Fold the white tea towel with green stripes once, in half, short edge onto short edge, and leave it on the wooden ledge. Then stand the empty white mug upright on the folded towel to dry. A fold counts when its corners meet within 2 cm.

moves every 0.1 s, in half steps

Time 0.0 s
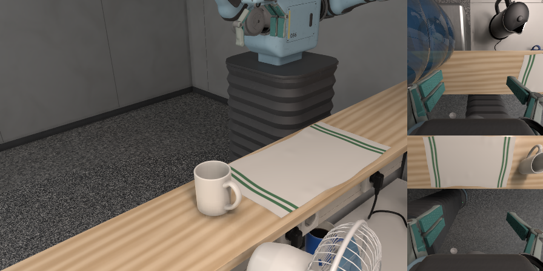C526 R532550489500600500422500438120e495497536 L668570519500600500422500438120e645531571

hold
R498502499
R490508492499504502500
R477518481494508508500
R461530468489512515500
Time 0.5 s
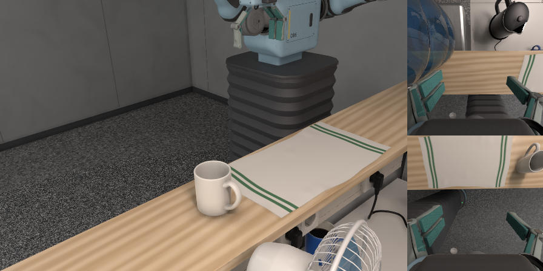C526 R530552487498600498420497440120e494499535 L668570519500600500422500438120e645530571

R445542454486518518500
R434552442481524521500
R428558431473526525500
R425564422465528527500
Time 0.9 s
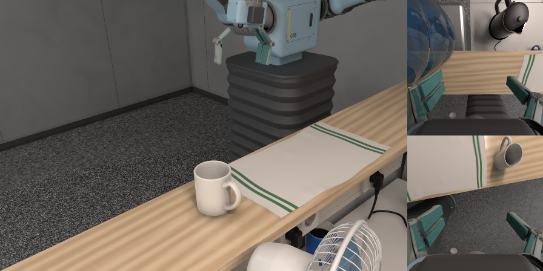C526 R517563476483598487413479454120e488509529 L668570519500600500422500438120e644530571

R428564417459530525500
R435564413452532522500
R446558412445532518500 L500500502
R457552416437530513500
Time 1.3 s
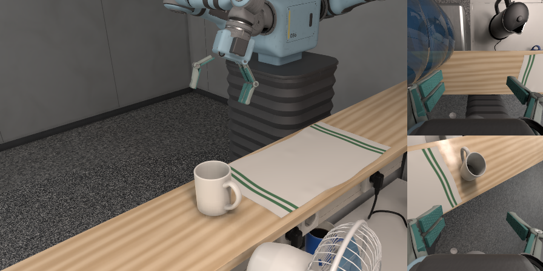C526 R505575460466589468411459480120e483526522 L668570519500600500422500438120e644530571

R470546421432528507500
R483536432430526499500
R494526444430524492500
R505518453431522488500e500602498
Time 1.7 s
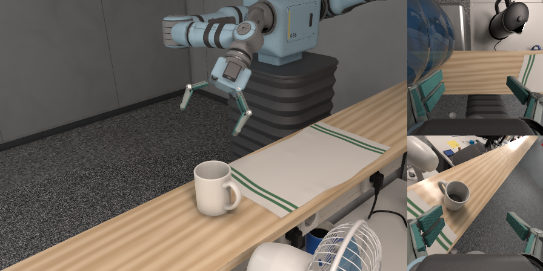C526 R498585443454564438412459524120e480549519 L668570519500600500422500438120e645530571

R510510467433518488500e505594503
R515502478439514486500
R514498488447512484500
R513496495455508486500
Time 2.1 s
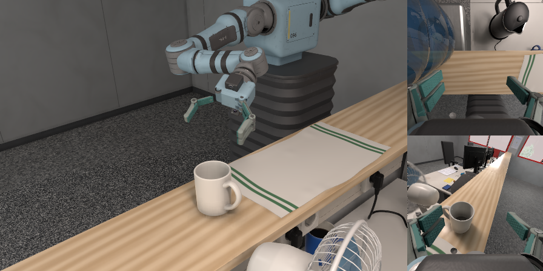C526 R500586438451541423413481545120e481567520 L668570519500600500422500438120e644530571

R510494500462506489500
R507494502473504492500
R503496503484504496500
hold
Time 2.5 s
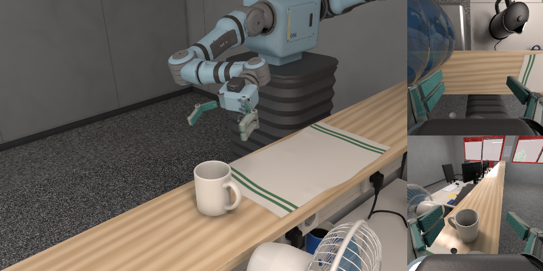C526 R502585438450527418414499552120e482574521 L668570519500600500422500438120e644530571

hold
R501504498500498500500
R500528490500492502500
R496554483499484502500
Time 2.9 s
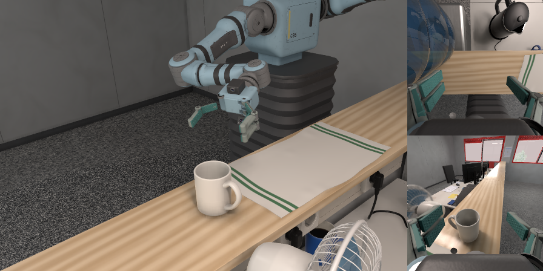C526 R502587437451526417414500551120e482575522 L668570519500600500422500438120e644530571

R495570479499478502500
R495572479500476500500
R497572478501474498500
R499570478503472497500
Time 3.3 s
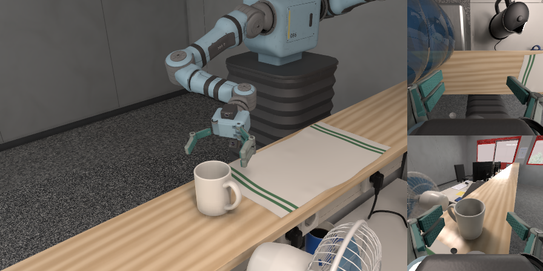C526 R500602432465524410407500536120e479575526 L668570519500600500422500438120e644530571

R501544487503480497500
R501518498
hold
hold
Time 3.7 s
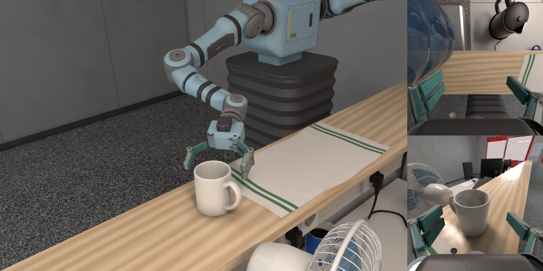C526 R500608431473525407404500528120e477574527 L668570519500600500422500438120e644530571

hold
hold
R502500485500496500500
R503502470500494500500
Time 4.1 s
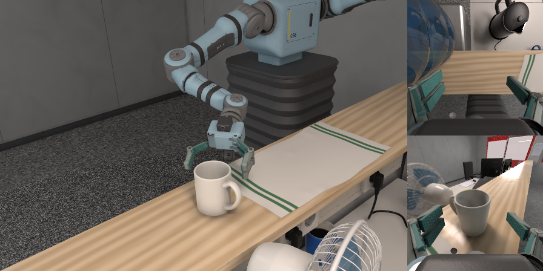C526 R501607431473526407404500528120e478575527 L668570519500600500422500438120e644530571

R502502467500492500500
R502502473500492500500
R499502480500494500500
R498500484500496500500
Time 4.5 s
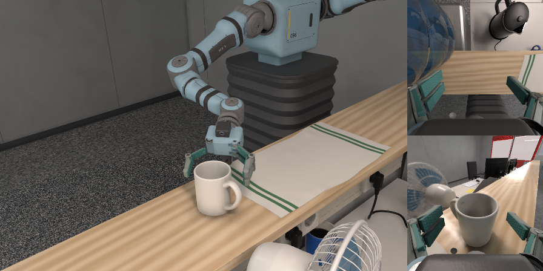C526 R501608424478526406403500523120e480579526 L668570519500600500422500438120e644530571

hold
R500500498
hold
R500500500500498500476
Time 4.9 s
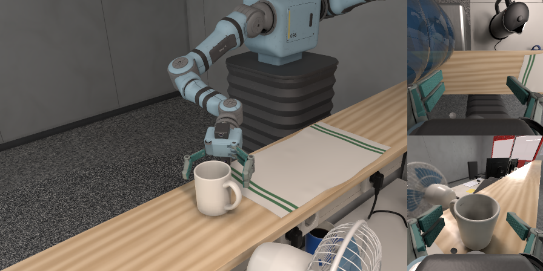C526 R500608422479526406402500522120e481580526 L668570519500600500422500438120e644530571

hold
R500498502500500500500
hold
hold
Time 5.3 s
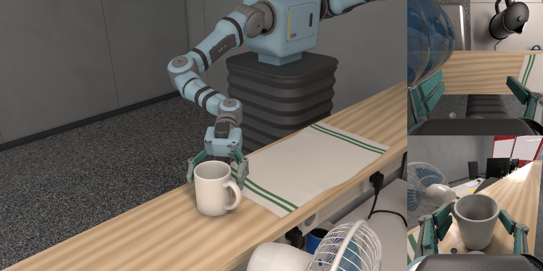C526 R500608423479526406402500521096e480579526 L668570519500600500422500438120e644530571

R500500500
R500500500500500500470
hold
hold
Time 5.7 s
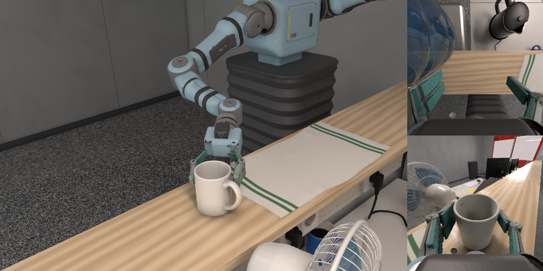C526 R500608423479526406402500521078e480579526 L668570519500600500422500438120e644530571

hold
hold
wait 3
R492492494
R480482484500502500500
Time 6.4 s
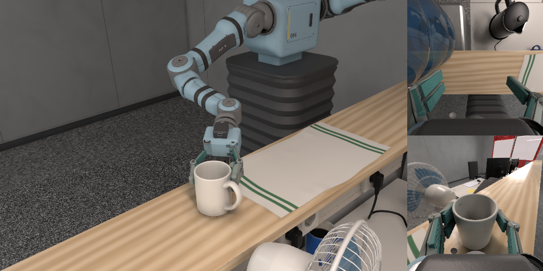C526 R499607422479526406402500521078e480579526 L668570519500600500422500438120e644530571

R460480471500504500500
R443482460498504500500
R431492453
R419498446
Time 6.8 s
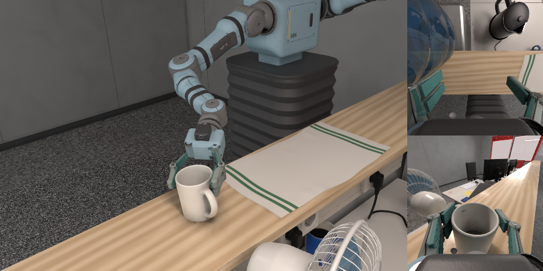C526 R487605412478526406403500523081e482577523 L668570519500600500422500438120e645530572

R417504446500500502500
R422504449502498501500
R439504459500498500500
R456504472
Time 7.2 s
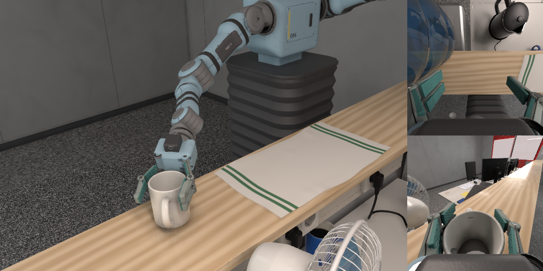C526 R473605403480526406402501521080e490580517 L668570519500600500422500438120e644530571

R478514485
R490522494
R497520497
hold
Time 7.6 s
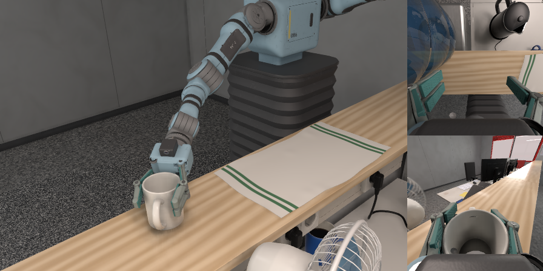C526 R471607402479526406402500521074e496581513 L669570520500600500422500438120e644530571

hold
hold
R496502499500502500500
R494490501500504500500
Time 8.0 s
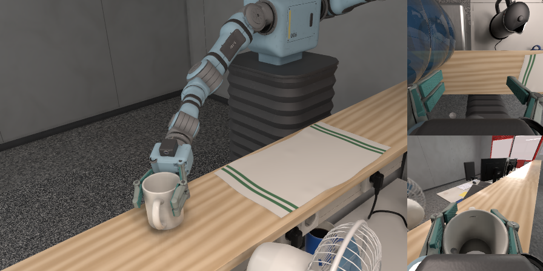C526 R471607402479526406403500522073e496581513 L668570520500600500422500438120e644530571

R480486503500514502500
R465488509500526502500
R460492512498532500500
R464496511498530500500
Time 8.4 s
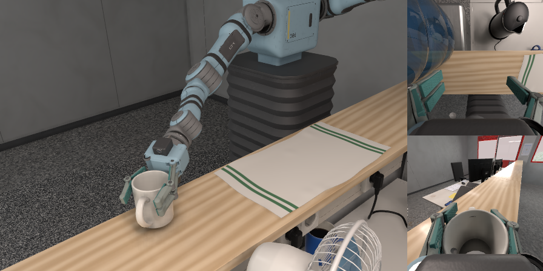C526 R464605403463526411408500539073e496581513 L668570519500600500422500438120e644530571

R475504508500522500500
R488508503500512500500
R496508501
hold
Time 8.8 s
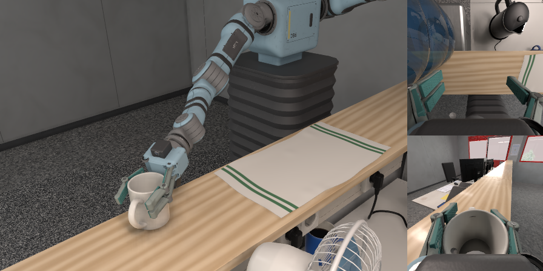C526 R461607403456526414411500546073e500580510 L668570519500600500422500438120e644530571

hold
hold
R500500502500500500536
hold
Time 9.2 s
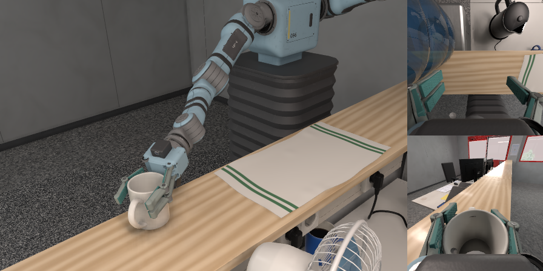C526 R461607403456526414411500546079e500580510 L668570519500600500422500438120e645530571

hold
hold
hold
R500500500
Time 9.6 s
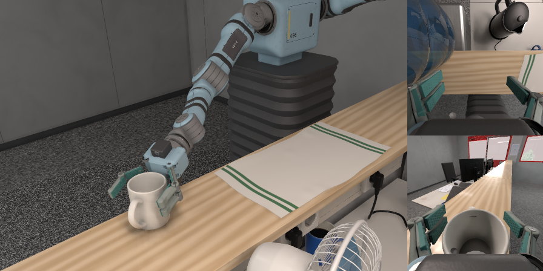C526 R461607403456526414411500546112e500581510 L668570519500600500422500438120e644530571

R500498502500500500508
R505486513
R511472526
R518460541
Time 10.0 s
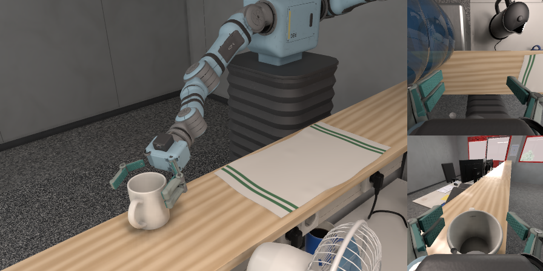C526 R462604406455526414411500546120e494581515 L668570519500600500422500438120e644530571

R526450549500504502500
R534448553499514506500
R534448553495524505500
R528466536492528485500
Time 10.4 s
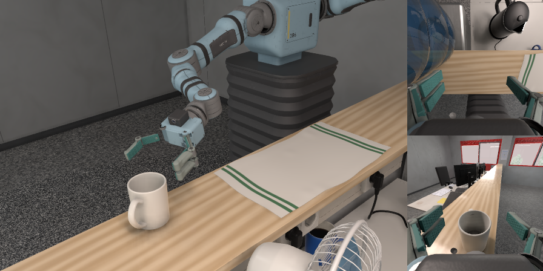C526 R469593418446523419417500556120e482573521 L668570520500600500422500438120e644530571

R524484523489528462460
R524498515488526450460
R525502517487524446460
R525502519489526445460
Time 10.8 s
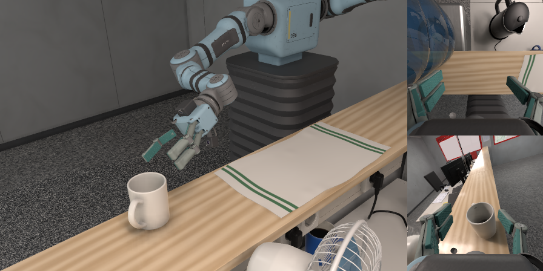C526 R474592421442536427434532568083e484573519 L668570519500600500422500438120e644530571

R528500520491526445463
R532502523492528444500
R532502523495528448500
R535504524497530447500
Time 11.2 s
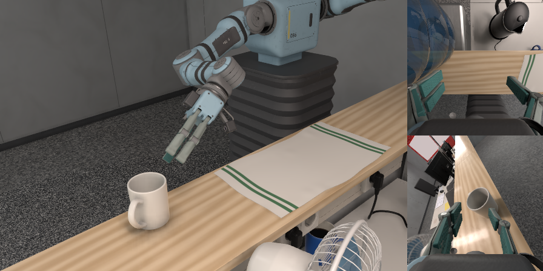C526 R480592425445552435462554575057e486573516 L668570519500600500422500438120e644530571

R533506527499530447500
R536508528501530446500
R536510528503532446500
R536512530506534447500
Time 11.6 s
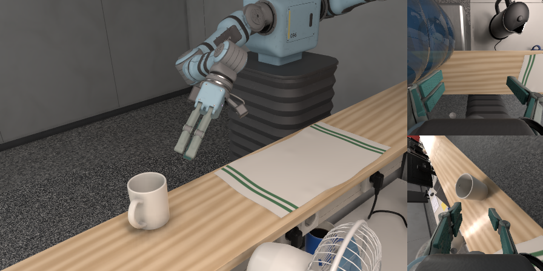C526 R488594431458574447507561579057e489571514 L668570519500600500422500438120e644530571

R539514532508536449500
R539514532511534452500
R541516533513536452500
R541520533517538453500
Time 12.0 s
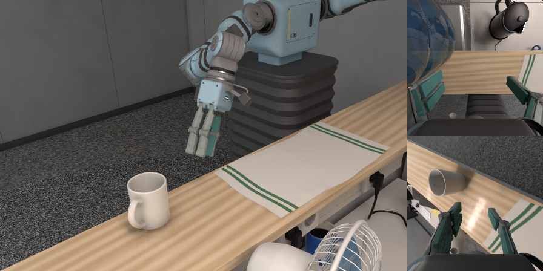C526 R496597438474589462545546577057e492571512 L668570519500600500422500438120e644530571

R542522535520538454500
R544524535522538455500
R544524537525540459500
R544522537527540460500
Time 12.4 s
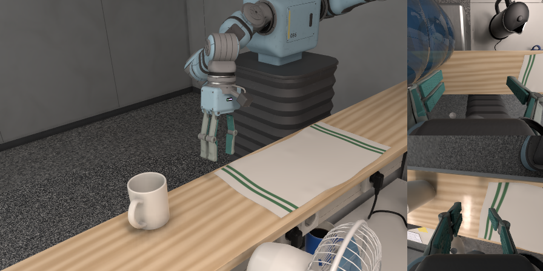C526 R504602444493598479572519566057e496571509 L668570519500600500422500438120e644530571

R540518536527536467500
R529512524519522477500
hold
hold
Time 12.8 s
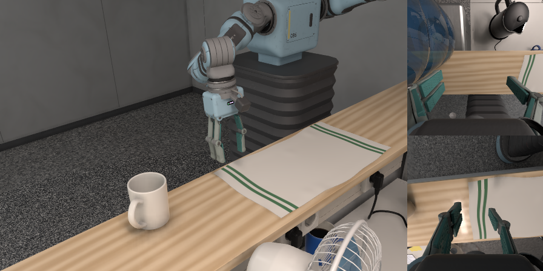C526 R510604449507599492584498554057e498571508 L668570519500600500422500438120e644530571

hold
hold
R506526490503502503500
R512554481507502504500
R517566475508500506500
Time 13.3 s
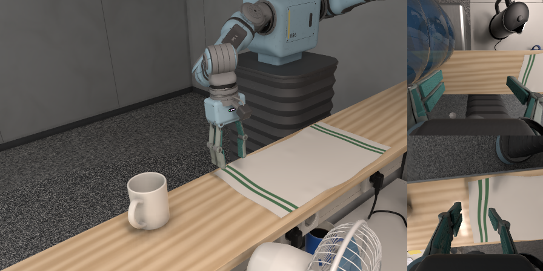C526 R510610447506600495584498554057e502573506 L668570519500600500422500438120e644530571

R517564475506500507500
R512550483501500506500
R505536495
R500524500
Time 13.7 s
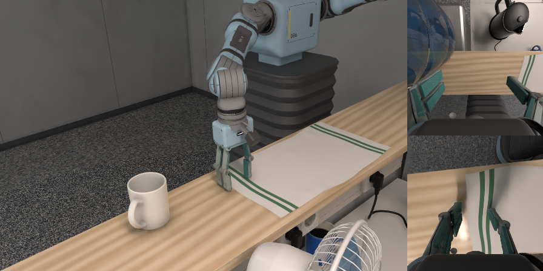C526 R513620443503600498584498554057e510575504 L668570519500600500422500438120e644530571

R498520500
R498516500
hold
hold
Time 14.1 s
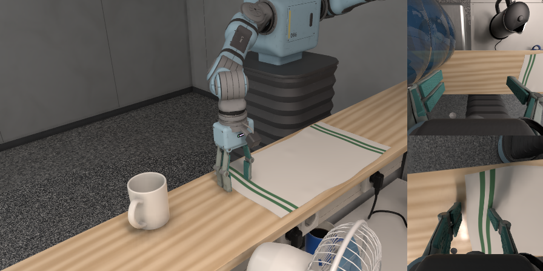C526 R513621444502600497584500554058e510576504 L668570520500600500422500438120e645530571

R498516499 L497500495
R498514499502500500488
R498512499
R498508499502500500478
